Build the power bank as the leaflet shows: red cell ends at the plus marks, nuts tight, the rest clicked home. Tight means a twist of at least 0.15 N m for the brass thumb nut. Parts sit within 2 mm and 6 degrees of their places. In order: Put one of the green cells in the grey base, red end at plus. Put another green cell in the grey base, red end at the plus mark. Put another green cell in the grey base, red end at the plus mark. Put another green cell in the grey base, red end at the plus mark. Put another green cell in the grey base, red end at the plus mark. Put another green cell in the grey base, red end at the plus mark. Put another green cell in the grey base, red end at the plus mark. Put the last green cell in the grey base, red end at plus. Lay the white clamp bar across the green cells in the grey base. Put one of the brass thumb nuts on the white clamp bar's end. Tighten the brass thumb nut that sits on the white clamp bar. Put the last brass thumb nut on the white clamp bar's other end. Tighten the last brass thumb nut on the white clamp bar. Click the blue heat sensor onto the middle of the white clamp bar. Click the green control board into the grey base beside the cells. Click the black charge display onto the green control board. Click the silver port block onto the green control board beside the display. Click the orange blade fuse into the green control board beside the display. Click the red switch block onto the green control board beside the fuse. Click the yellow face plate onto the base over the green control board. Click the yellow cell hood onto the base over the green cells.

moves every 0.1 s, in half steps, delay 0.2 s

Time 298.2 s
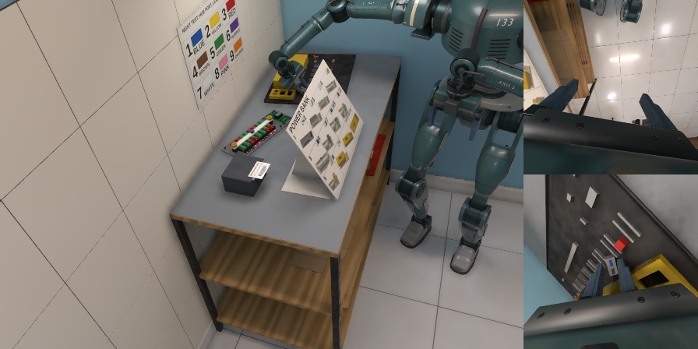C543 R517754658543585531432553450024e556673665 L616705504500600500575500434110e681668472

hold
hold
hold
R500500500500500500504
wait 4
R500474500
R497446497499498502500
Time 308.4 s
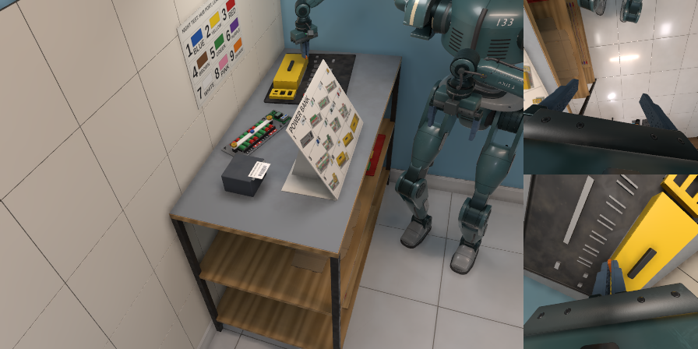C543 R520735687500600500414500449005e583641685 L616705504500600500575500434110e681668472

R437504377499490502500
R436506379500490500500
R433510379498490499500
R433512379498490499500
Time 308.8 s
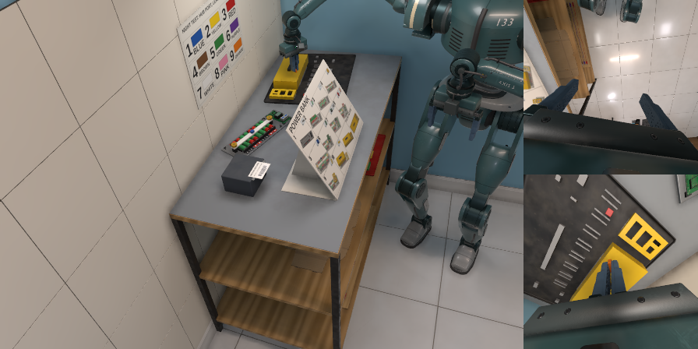C543 R507735660500600500418500443005e570650679 L616705504500600500575500434110e681668472

R432512381500486500500
R429512381500482503500
R433520392500480503500
R440530408500478500500
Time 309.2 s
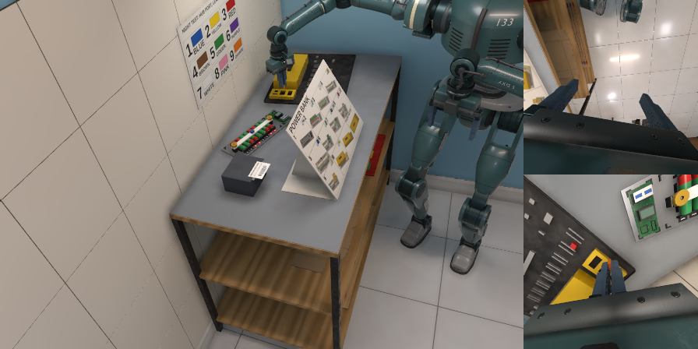C543 R492737634501600500424501435005e556671665 L616705504500600500575500434110e681668472

R458540438500482500500
R478550470e486524453
R493542497e496506486
R499520502e501504498
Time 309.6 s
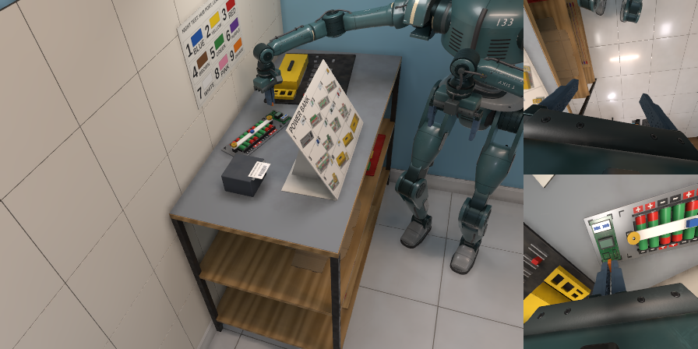C543 R481744617501600500433501426005e549683647 L615705504500600500575500434110e681668472

Re502502501
hold
R499500502
R499502502
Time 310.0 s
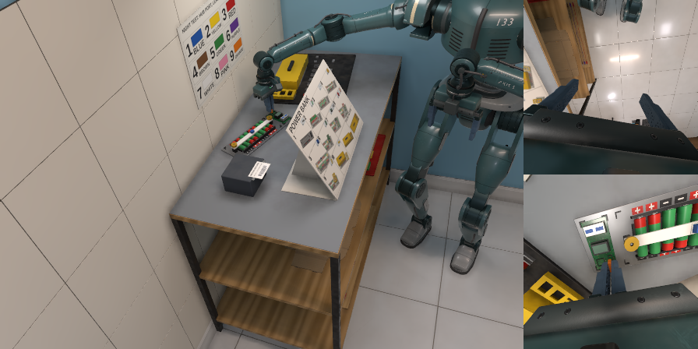C543 R481748617500600500433500426005e549683647 L616705504500600500575500434110e681668472

R499506502502498501500
R499510502
R500514500
R500514500
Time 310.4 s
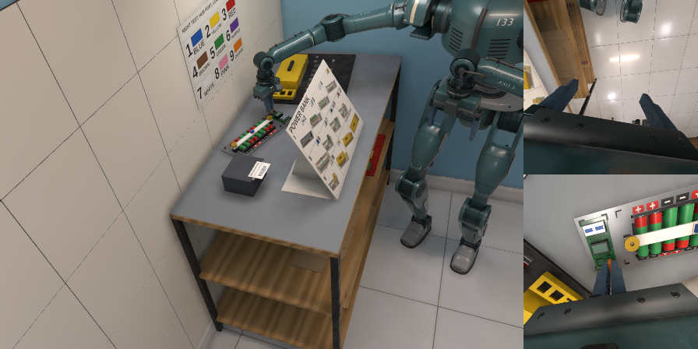C543 R481749617500600500433500425005e549684647 L616705504500600500575500434110e681668472

R500510500
R500508500
R500508500
R500506500
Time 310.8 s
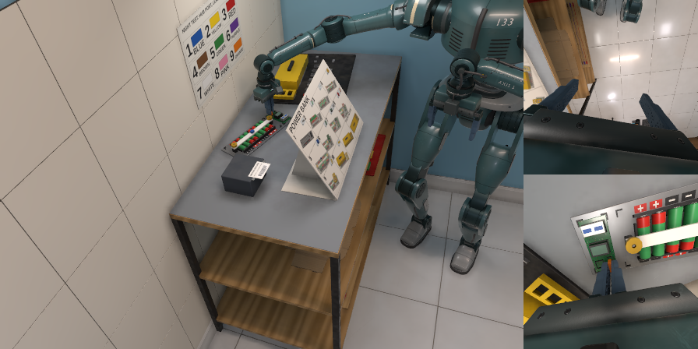C543 R481752617500600500433500425005e549684646 L616705504500600500575500434110e681668472

R500506500
R500506500
R500508500
R499508502
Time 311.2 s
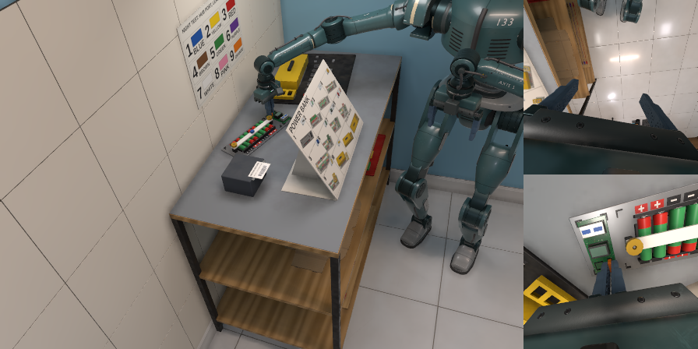C543 R481753617500600500433500425005e549685646 L616705504500600500575500434110e681668472

R499508502
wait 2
R499504502
R499502502500500500515
R499502502500500500507
hold
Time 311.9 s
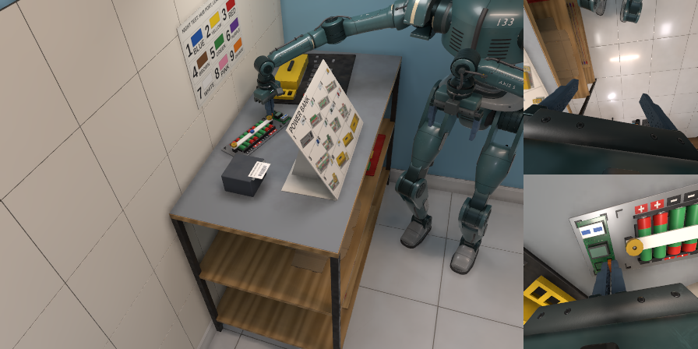C543 R481753617500600500434500425005e549685646 L616705504500600500575500434110e681668472

hold
R500494500
R500472500
R503446503
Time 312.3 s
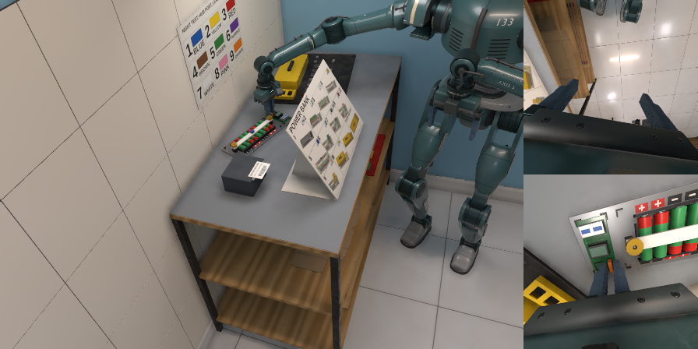C543 R480753617500600500434500425012e549685646 L616705504500600500575500434110e681668472

R524430522500488500500
R549426542500474500500
R578448563500468500500
R599474572500466500509
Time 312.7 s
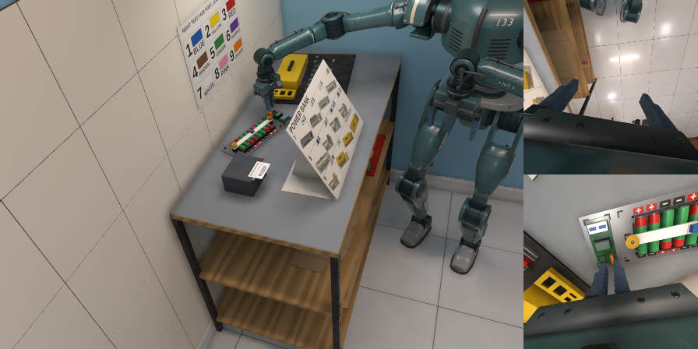C543 R484741620499600501438500421012e552677657 L615705504500600500575500434110e681668472

R609494578498464499500e570384592
R608508579500462497500e570392567
R592528574500464497500e559416542
R572542563500468497500e540448524
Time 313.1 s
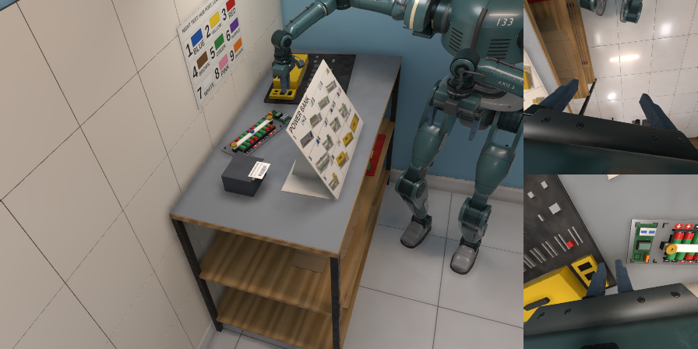C543 R504737636499600500460500408021e566655676 L616705504500600500575500434110e681669472

R543552540498480499500e514484508
R517550517
R505534504501498498500
R500512500
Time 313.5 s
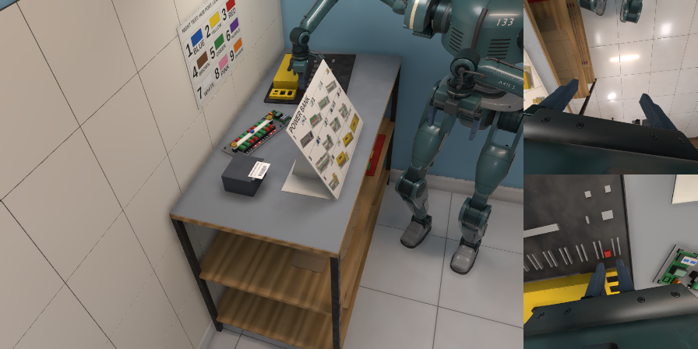C543 R517746646499600500478500402021e570649679 L616705504500600500575500434110e681668472

hold
hold
R502510501
R504520501
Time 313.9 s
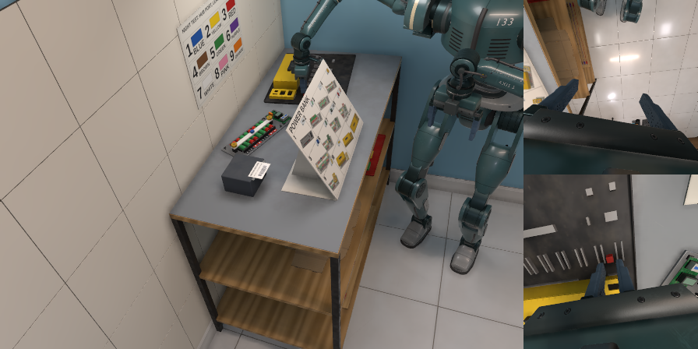C543 R517748647500600500478500402021e570650679 L616705504500600500575500434110e681668472

R504522501
R502518501
R500514500
R500510500
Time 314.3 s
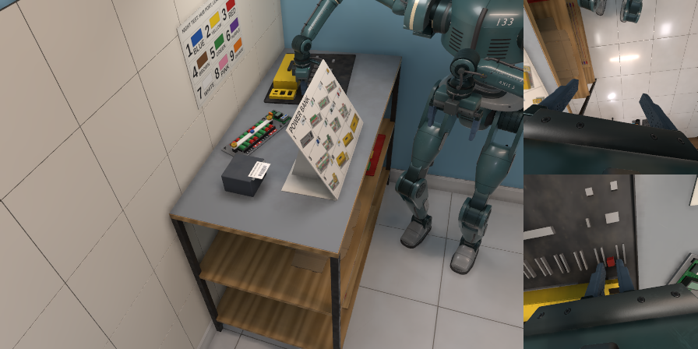C543 R518752647500600500478500402021e569651678 L616705504500600500575500434110e681668472

R500508500
R500506500
R500504500
hold
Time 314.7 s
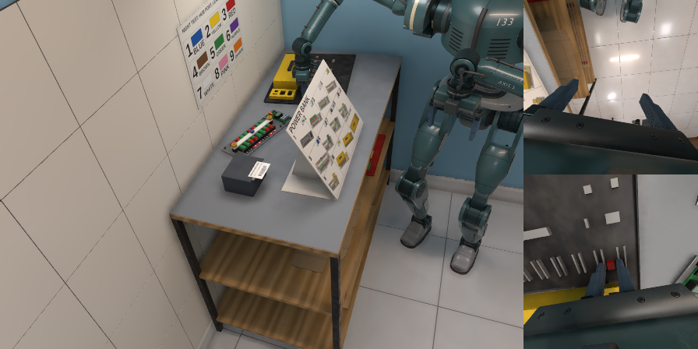C543 R518754647500600500478500402021e568652678 L616705504500600500575500434110e681668472

hold
R500500500500498500487
hold
hold
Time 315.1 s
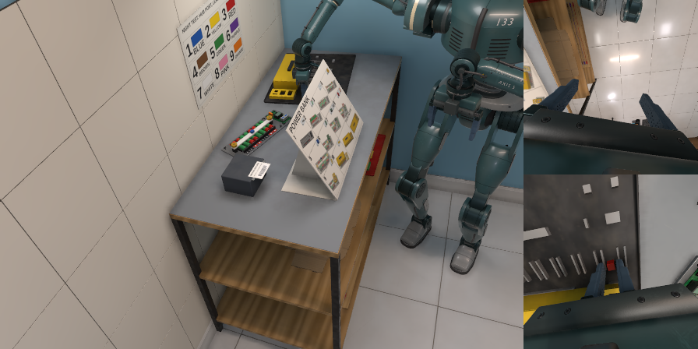C543 R518755647500600500478500402020e568652678 L616705504500600500575500434110e681668472

hold
R500496500
R500472500
R497442497
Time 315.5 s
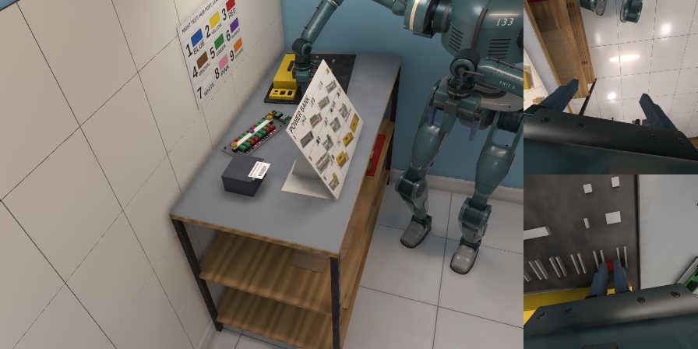C543 R518755647500600500479500402012e568652678 L616705504500600500575500434110e681668472

R486414489500490500500
R469404478498474499500
R438424453498448499500
R410456430500424500500
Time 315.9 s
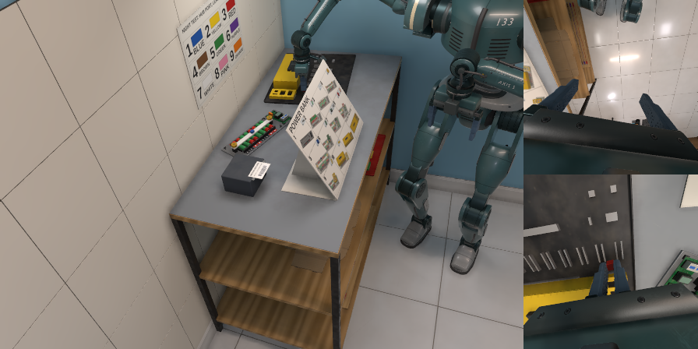C543 R516741645499600500485500401012e571648679 L616705504500600500575500434110e681668472

R399492416501412498500
R399520416500410500500
R411546428502418501500
R427560447502428501500
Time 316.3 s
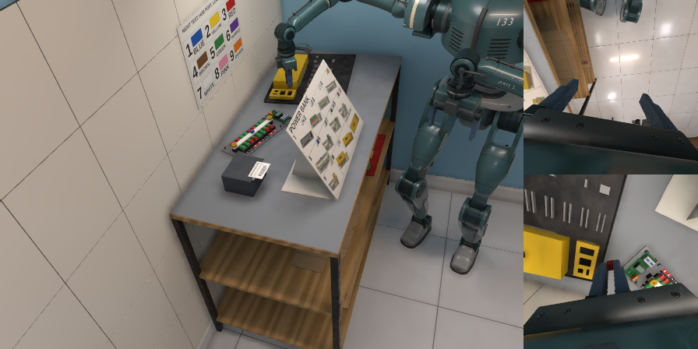C543 R497733631501600500539499408012e558667668 L615705504500600500575500434110e681668472

R455564469502454501500
R482558488500480503500
R494536498
hold
